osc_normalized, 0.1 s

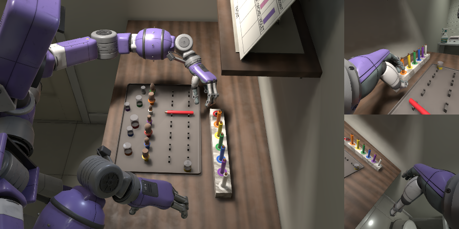R 430 -300 262, 0 0 -100, 100 -1 0, 96, tips 15 -12 123, 21 106 124, 4 106 125, -13 107 122. L 640 167 92, -12 -57 -82, -72 62 -33, 34, tips 15 -22 125, 24 -71 125, 7 -71 126, -10 -40 66. Base. Camera 422 -679 1055, 8 64 -77, 99 -14 -1

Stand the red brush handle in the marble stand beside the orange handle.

[0.000, 0.000, 0.000, 0.000, 0.000, 0.000, -1.00, 0.000, 0.000, 0.000, 0.000, 0.000, 0.000, 0.000, 0.000, 0.000, 0.000, 0.000, 0.000, -0.028, 0.007, -0.003, 0.058, -0.069, -0.070, 0.29, 0.000, 0.000, 0.000, 0.000, 0.000, 0.000, 0.000, 0.000, 0.000, 0.000, 0.000, 0.000, 0.000, 0.000, 0.000]
